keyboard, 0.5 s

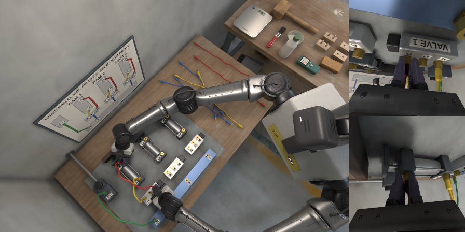R -253 1082 120, -11 82 -57, 98 0 -19, 11. L -85 1099 -20, -44 81 39, -67 0 -75, 11. Base. Camera 1170, 0 95 31, 100 0 0

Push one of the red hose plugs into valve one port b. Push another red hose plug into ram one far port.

R> r1 z15 L> a1 r1 z15
